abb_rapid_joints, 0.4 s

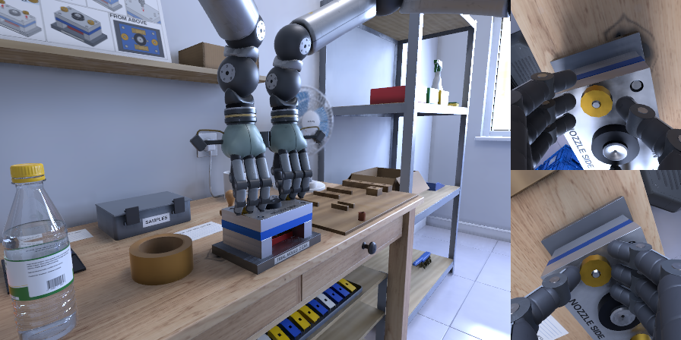R joints 110 6 -124 93 -56 22 20, 512 -10 872, -6 2 -100, -92 40 6, 26, tips 0 -23 145, 23 19 147, 0 21 147, -23 20 147. L joints 104 23 -116 99 -70 12 -39, 512 120 873, -6 2 -100, 91 -40 -6, 36, tips 0 28 145, 23 -26 147, 0 -26 146, -23 -26 146. Torso joints 701. Base. Camera 116 492 1017, 69 -70 -15, -71 -70 -2
T_ROB_R: MoveAbsJ [109.8,5.7,-124.5,92.6,-55.7,21.6,20.0], vmax, fine, tool0;
T_ROB_R: g_MoveTo 26.2;
T_ROB_R: Set_thumb [0.0,-22.6,145.1];
T_ROB_R: Set_index [23.0,19.2,147.0];
T_ROB_R: Set_middle [0.0,21.2,147.1];
T_ROB_R: Set_ring [-23.0,20.1,146.6];
T_ROB_L: MoveAbsJ [103.9,23.5,-115.6,99.1,-70.1,12.1,-39.5], vmax, fine, tool0;
T_ROB_L: g_MoveTo 36.1;
T_ROB_L: Set_thumb [0.0,27.8,144.9];
T_ROB_L: Set_index [23.0,-25.8,146.6];
T_ROB_L: Set_middle [0.0,-26.0,146.5];
T_ROB_L: Set_ring [-23.0,-25.7,146.4];
Set_torso [700.6];
Set_base [0.0,0.0,0.0];

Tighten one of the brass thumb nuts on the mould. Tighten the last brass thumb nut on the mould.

T_ROB_R: MoveAbsJ [110.1,5.0,-125.4,92.3,-54.9,22.2,15.3], vmax, fine, tool0;
T_ROB_R: g_MoveTo 26.1;
T_ROB_R: Set_thumb [0.0,-22.7,145.1];
T_ROB_R: Set_index [23.0,10.5,147.0];
T_ROB_R: Set_middle [0.0,20.6,146.9];
T_ROB_R: Set_ring [-23.0,12.2,146.7];
T_ROB_L: MoveAbsJ [103.2,23.9,-115.0,99.1,-70.3,11.6,-34.6], vmax, fine, tool0;
T_ROB_L: Set_thumb [0.0,27.6,145.0];
T_ROB_L: Set_index [23.0,-25.5,146.7];
T_ROB_L: Set_middle [0.0,-26.2,146.7];
T_ROB_L: Set_ring [-23.0,-25.6,146.4];
Set_base [-0.1,-0.1,0.0];
